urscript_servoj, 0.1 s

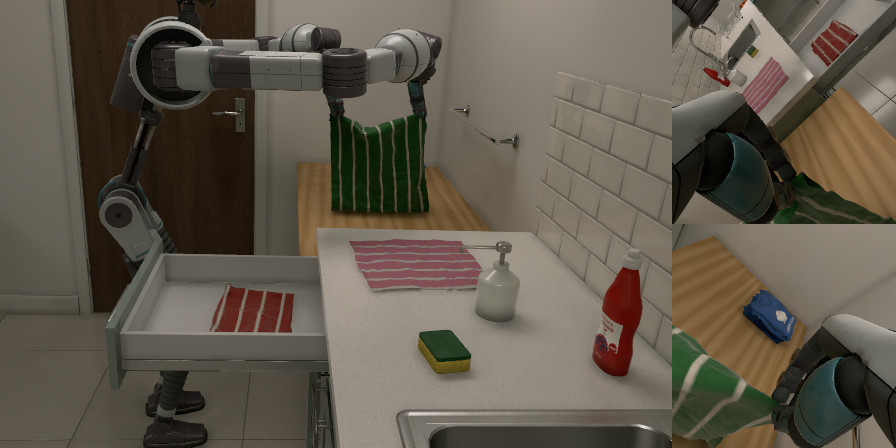R joints 111 34 -85 80 102 -60 -40, 843 -52 1166, 21 -5 -98, 19 98 -1, 0, tips 22 51 150, 30 70 153, 6 71 153. L joints 106 46 -78 122 98 -60 -31, 564 0 1163, 26 -6 -96, 18 98 -1, 0, tips 21 -51 151, 29 -69 153, 6 -70 153. Torso joints 508. Base. Camera 31 -2035 1503, 25 91 -33, 97 -25 5
servoj([1.9407, 0.5907, -1.4763, 1.3913, 1.7862, -1.0508, -0.6908]) # right
rq_move(255) # right
set_thumb([0.022, 0.051, 0.150]) # right
set_index([0.030, 0.070, 0.153]) # right
set_middle([0.006, 0.071, 0.153]) # right
servoj([1.8490, 0.8108, -1.3559, 2.1206, 1.7132, -1.0415, -0.5490]) # left
rq_move(255) # left
set_thumb([0.021, -0.051, 0.151]) # left
set_index([0.029, -0.069, 0.153]) # left
set_middle([0.006, -0.070, 0.153]) # left
set_torso([0.508])
set_base([0.000, 0.000, 0.0000])

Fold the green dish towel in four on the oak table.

servoj([1.9094, 0.6245, -1.4705, 1.4056, 1.7915, -1.0529, -0.7139]) # right
set_thumb([0.022, 0.053, 0.150]) # right
set_index([0.030, 0.068, 0.152]) # right
set_middle([0.006, 0.071, 0.152]) # right
servoj([1.8227, 0.7733, -1.3754, 2.1191, 1.6709, -1.0195, -0.5123]) # left
set_thumb([0.022, -0.054, 0.150]) # left
set_index([0.029, -0.065, 0.152]) # left
set_middle([0.006, -0.071, 0.153]) # left
